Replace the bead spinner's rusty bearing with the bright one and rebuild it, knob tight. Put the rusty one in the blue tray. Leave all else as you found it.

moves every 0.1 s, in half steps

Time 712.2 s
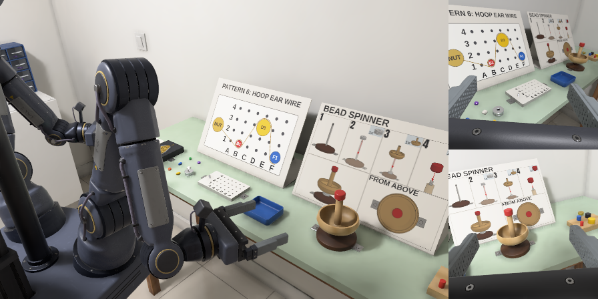C527 R513623408589507545545505411110e451548411 L415623527600507500500498400110e324549513

R498498500500500500460 L498500500
R506500505496500504460
R519502516489500513460
R537502531478498524500
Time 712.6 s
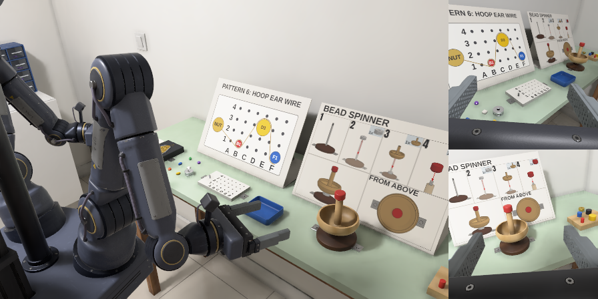C527 R516624410588516545545503411089e449546414 L415623527600507500500498400110e324549513

R552504544469496535460
R558504549465496541464
R560504549464496543500
R556500545465494541500 L500498498
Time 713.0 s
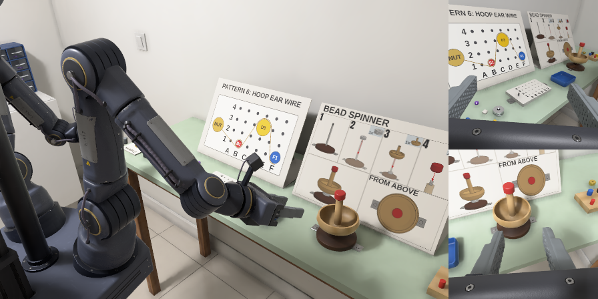C527 R529625421576551540550494413046e435542423 L415623527600507500500498400110e324549513

R552500540469494537500e497498508
R547500536473494532500
R541502533475494532500
R537502531477494532500
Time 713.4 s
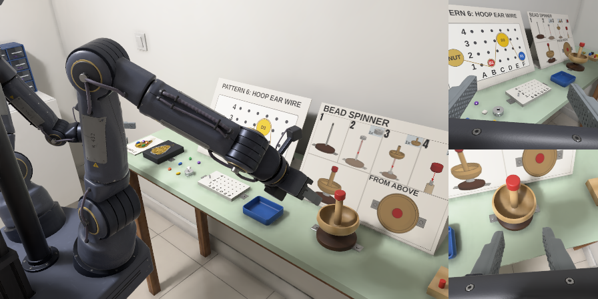C527 R538625428560573532556490417046e437542423 L415623527600507500500498400110e324549513

R535502529477492532500
R532504527477492532500
R530504525477492534500
R532504525475490536500
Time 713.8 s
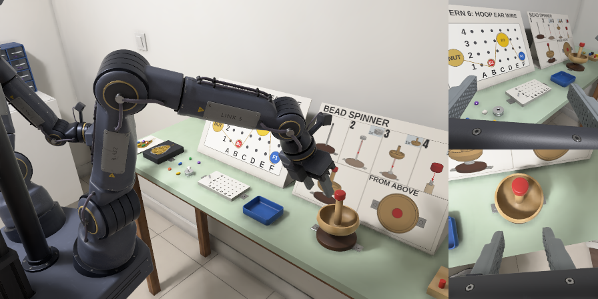C527 R547626436535591520564492424046e450547413 L415623527600507500500498400110e324549513

R536504527473490540500
R549510534473490538500
R560516543477490534500
R552520540482492528500
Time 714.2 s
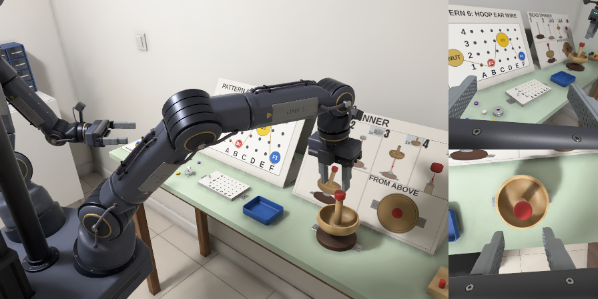C527 R557628443510599506571497429046e478565408 L416623527600507500500498400110e324549513

R533518529488494521500
R513508513493498511500
hold
hold
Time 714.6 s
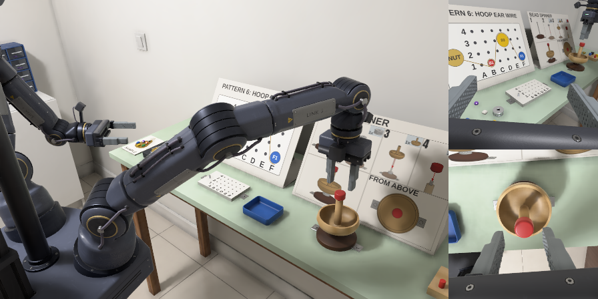C527 R561631447500600500572500431046e489575416 L416623527600507500500498400110e324549513

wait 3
R496496498
hold
hold
R496496500
hold
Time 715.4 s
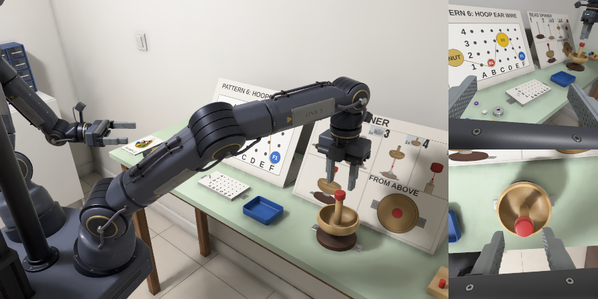C527 R561631447500600500573500431046e489575416 L416623527600507500500498400110e324549513

R498500500
R498510498
R498520498
R498530498
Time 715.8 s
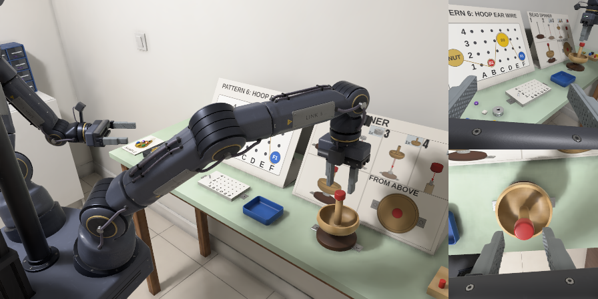C527 R561634447500600500573500431046e489575415 L416623527600507500500498400110e324549513

R498536498500498500500
R498530498
R498520500
hold
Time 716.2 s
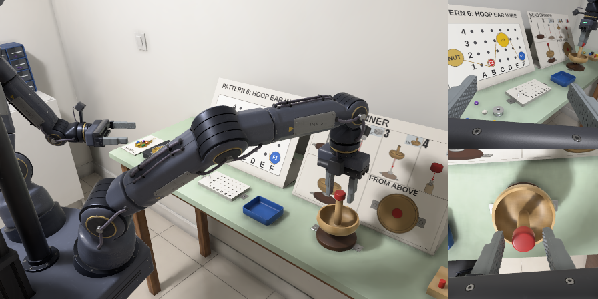C527 R561640447500600500573500432046e490576414 L416623527600507500500498400110e324549513

hold
hold
hold
R498498498498500500460
R498498498498500500460
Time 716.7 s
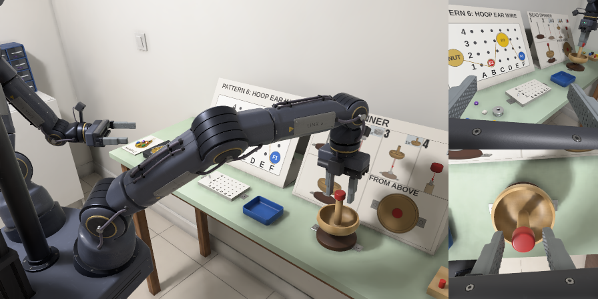C527 R561640447500600499573500432046e490576415 L416623527600507500500498400110e324549513

R498498500500500500460
hold
R496498498500500500468
hold
R496498498500498500500
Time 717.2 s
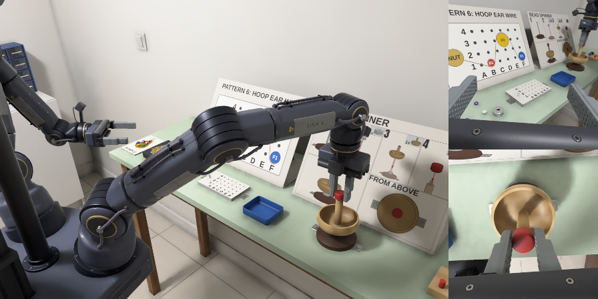C527 R561640447500600499573500432026e490576415 L416623527600507500500498400110e324549513

R496498498500464500500e505510492
R496498498500418500500
R498498498500392500500
R498498498500388502500
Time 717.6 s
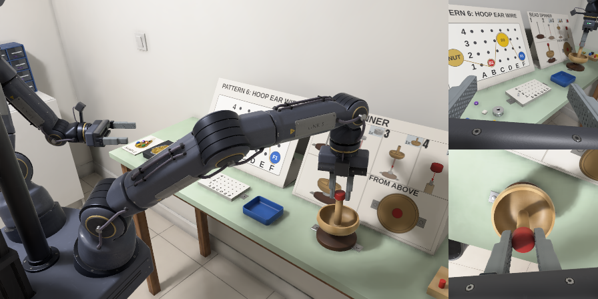C527 R561640447500600499597500474026e491578413 L416623527600507500500498400110e324549513

R498498498500386502500e507514489
R498498498500390500500
R498498498500386502500
R498498498500386502500e507518491
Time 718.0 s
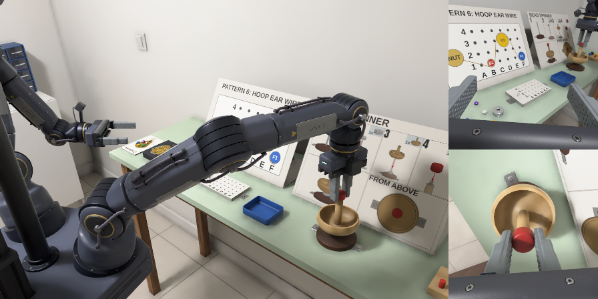C527 R561640447500600500584500555026e492580411 L416623527600507500500498400110e324549513

R498498498500386500500
R498498498500386500500
R498500498500388502500e507516493
R498498498500386500500
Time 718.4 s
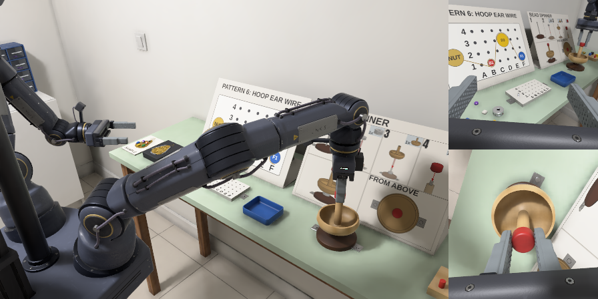C527 R561640447500600500514500599026e493583409 L416623527600507500500498400110e324549513

R498498498500390500500
R498498500500386500500e508516495
R498498500500388500500
R498498500500388500500
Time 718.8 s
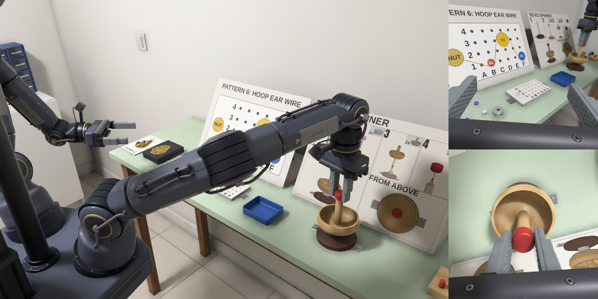C527 R561640447500600500436500577026e494585407 L416623527600507500500498400110e324549513

R498498500500388500500e507514493
R498498500500386500500
R498498500500386500500
R498498500500388502500e506516497
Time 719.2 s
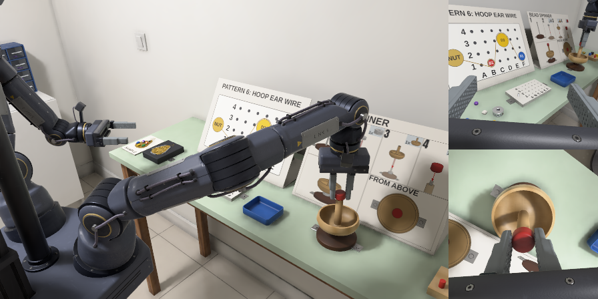C527 R561640447500600499400500504026e495587406 L416623527600507500500498400110e324549513

R498498500500388502500
R498498500500388502500
R498498500500386500500e506514495
R498498500500386502500
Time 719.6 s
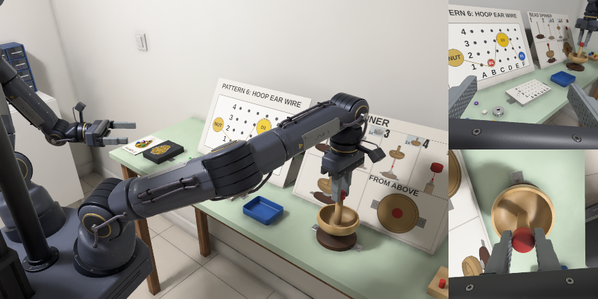C527 R561640447500600499423499436026e496590405 L416623527600507500500498400110e324549513

R496498500500388502500
R496498500500390500500
R496498500500426500500e504512498
R496500498500470500500
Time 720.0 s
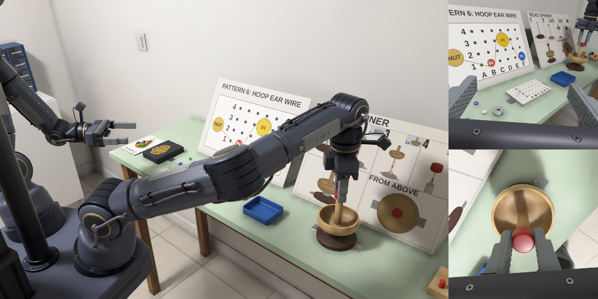C527 R561640447500600499492499400026e496592405 L416623527600507500500498400110e324549513

hold
hold
R496500500500500500510
R496500500500500500509
hold
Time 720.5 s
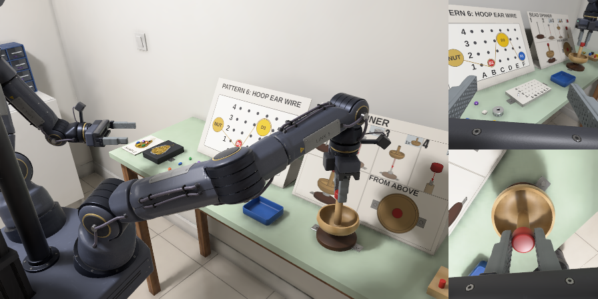C527 R561640447500600500499500400026e497593404 L416623527600507500500498400110e324549513

hold
R498498498498504500500
R498496498500540500500
R498496498500586500500
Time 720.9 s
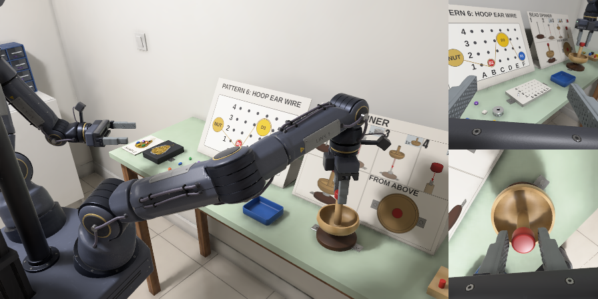C527 R561640447500600500487500401035e496592405 L416623527600507500500498400110e324549513

R498496498500614500500e498490504
R498496500500620498500
R498498500500618498500
R496498498500618500500e496490504
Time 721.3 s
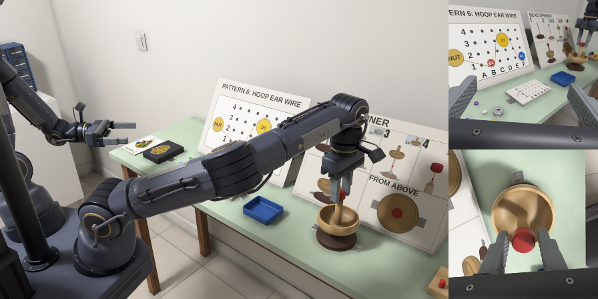C527 R561640447500600499416500445035e495589405 L416623527600507500500498400110e324549513

R496498500500620500500
R498498498500620500500
R498496500500618500500e497492506
R498496500500618500500
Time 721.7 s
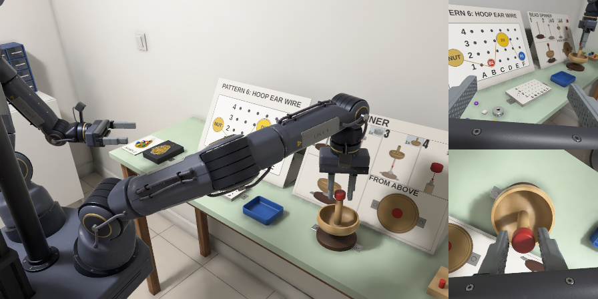C527 R561640447500600500405500530035e495587407 L416623527600507500500498400110e324549513

R498498498500620500500
R498498498500620498500e496490504
R496498500500618500500
R496498500500618500500
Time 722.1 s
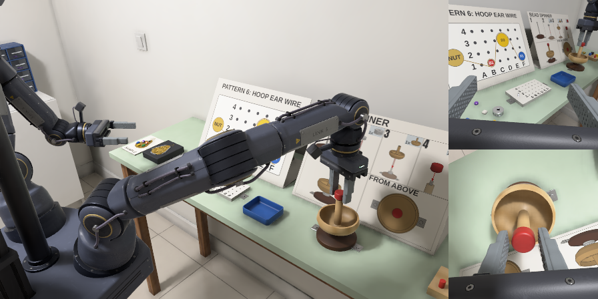C527 R561640447500600500463500593035e494585408 L416623527600507500500498400110e324549513

R498496500500620500500e497488508
R498496498500618500500
R498498498500620500500
R496498500498618498500e495490508
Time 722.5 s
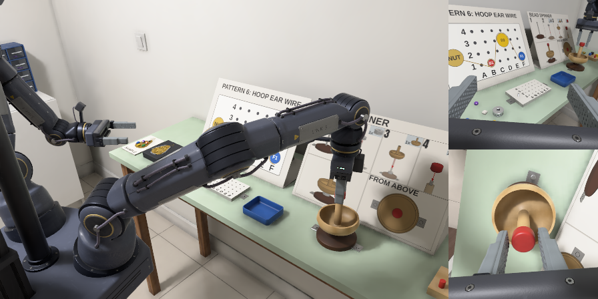C527 R561640447499600500549501587035e493581410 L416623527600507500500498400110e324549513

R496496500500620498500
R498498498500620500500
R498498498500620500500e497492510
R498498500500618498500
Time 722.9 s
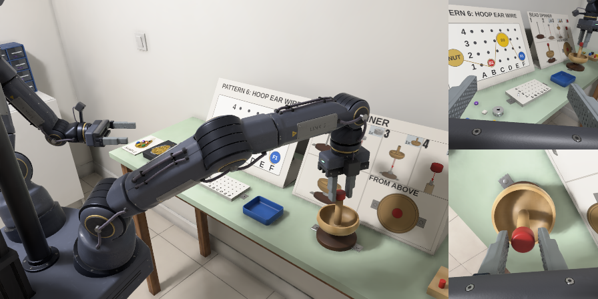C527 R561640447499600500599501517035e492579412 L416623527600507500500498400110e324549513

R498496498500618498500
R498496498500616500500e497492510
R496498500500578500500
R498500500500534500500
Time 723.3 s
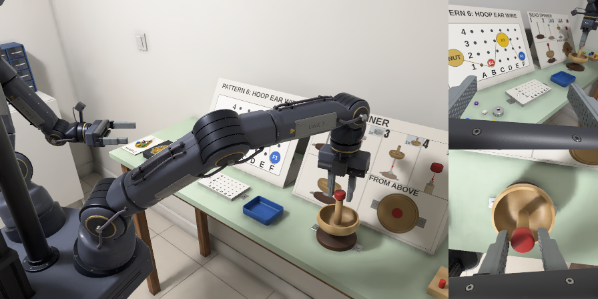C527 R561640447499600500585500447035e491577414 L416623527600507500500498400110e324549513

hold
hold
R496496498500500500465
hold
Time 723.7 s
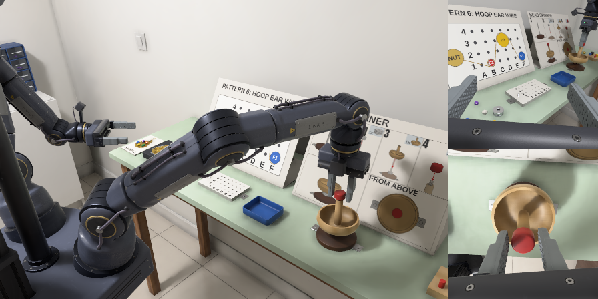C527 R561640447499600500580500440035e491577414 L416623527600507500500498400110e324549513

hold
hold
hold
hold
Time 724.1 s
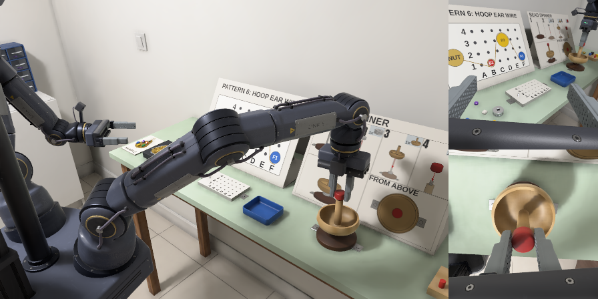C527 R561640447499600500580500440026e491577414 L416623527600507500500498400110e324549513

R498498500500496498500
R498498500500460498500
R498498500500414500500
R496498500500388498500e505510486
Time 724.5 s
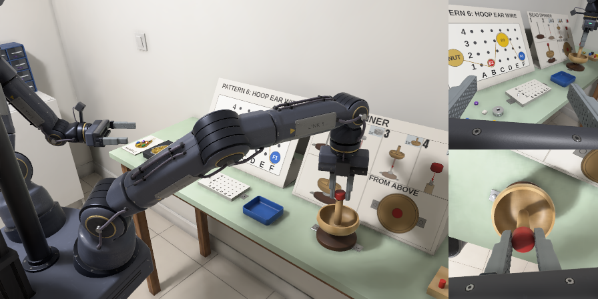C527 R561640447500600499595500468026e491578414 L416623527600507500500498400110e324549513

R496498498500380500500
R496498498500380500500
R496498500500382500500e505512488
R496498500500380500500
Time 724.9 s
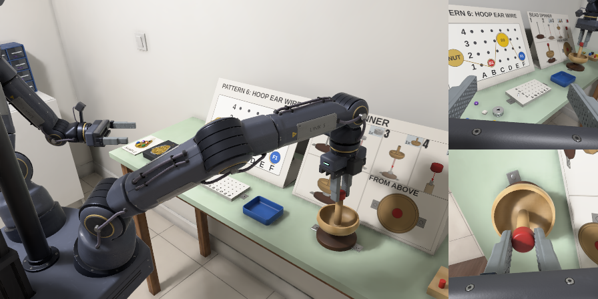C527 R561640447500600499578500563026e492580411 L416623527600507500500498400110e324549513

R496498500500382500500
R496498500500382500500e507516491
R496498500500380500500
R496498498500382502500
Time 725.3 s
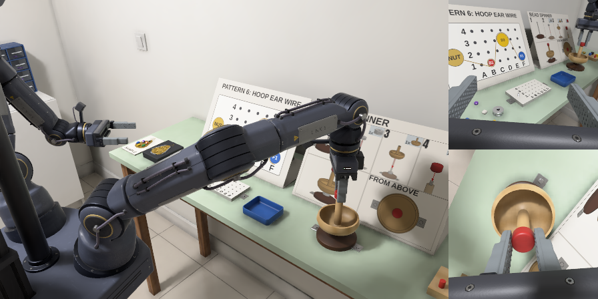C527 R561640447501600500501500600026e492583408 L416623527600507500500498400110e324549513

R496498498498382502500e507516493
R496498498498380500500
R496498498500378500500
R496498498500382500500e510516495
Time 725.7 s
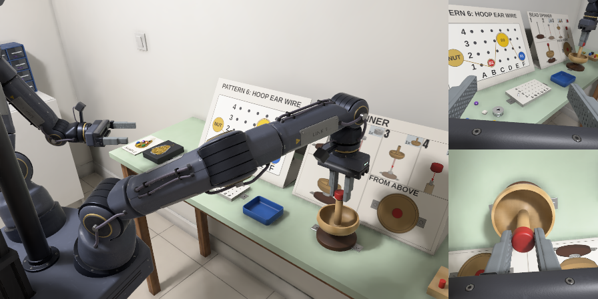C527 R561640447500600500423500564026e494585407 L416623527600507500500498400110e324549513

R496498498498380500500
R496498498498380500500
R496498498500380500500e508514495
R496498498500380500500
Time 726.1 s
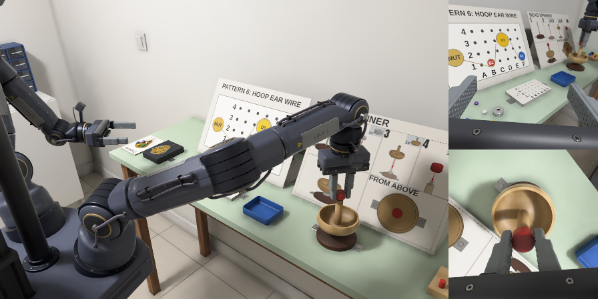C527 R561640447500600500400500491026e495588406 L416623527600507500500498400110e324549513

R496498498498382500500
R496498498498382500500e508516497
R496498498500380500500
R496498498500380500500
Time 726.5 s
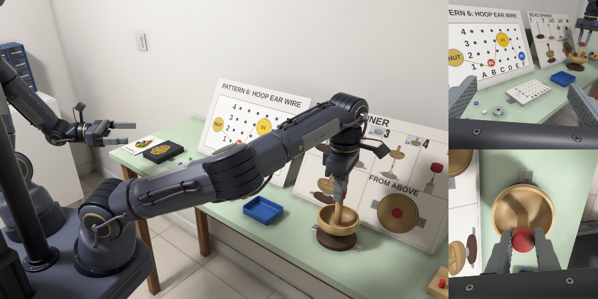C527 R561640447500600500453500412026e496591404 L416623527600507500500498400110e324549513

R496498498500384500500e508512499
R496498498500420500500
R496498498500468500500
hold
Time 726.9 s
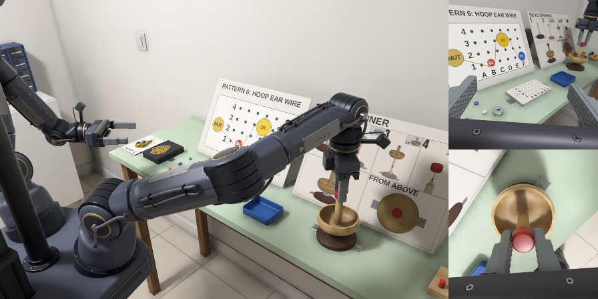C527 R561640447501600500498500400026e496592404 L416623527600507500500498400110e324549513

hold
R496498498500500500510
hold
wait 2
R498496500500504500500
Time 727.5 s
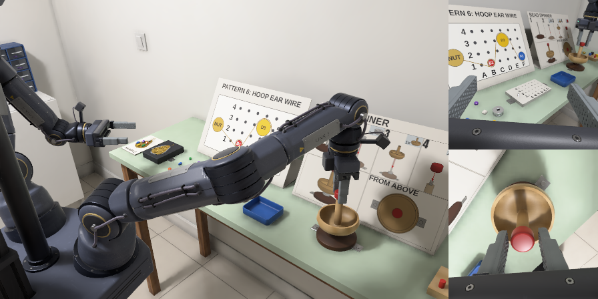C527 R561640447500600500499500400036e496592404 L416623527600507500500498400110e324549513

R500496500500542500500
R498498500500588500500
R496498500500612500500e498492504
R498498500500618500500
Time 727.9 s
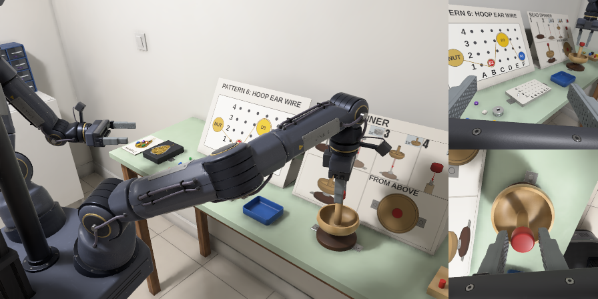C527 R561640447500600500448500415036e496591405 L416623527600507500500498400110e324549513

R498498500500618500500
R498496498500620498500e496490502
R498496498500620498500
R498498498500620500500
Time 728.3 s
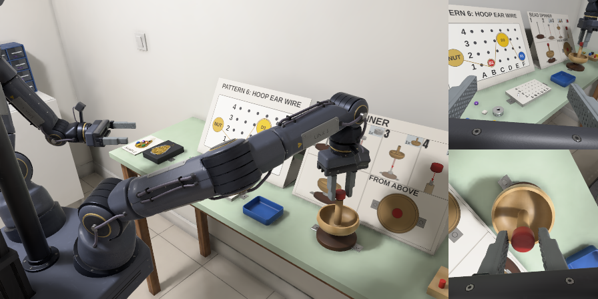C527 R561640447500600499401500486036e495588406 L416623527600507500500498400110e324549513

R496498500500622500500e497490506
R496498500500618500500
R498498500502618498500
R498496498500618498500e494488505
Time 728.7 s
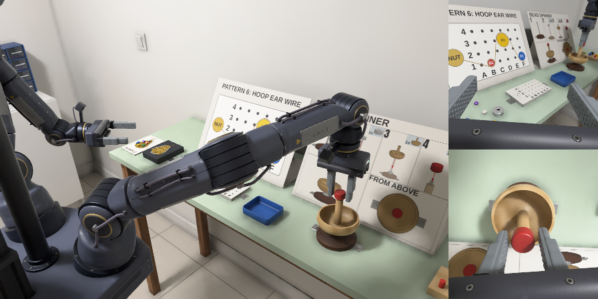C527 R561640447500600500427500569036e494585407 L416623527600507500500498400110e324549513

R496496498500618500500
R498498500502620500500
R498498500500620500500e495490508
R498498498500620500500
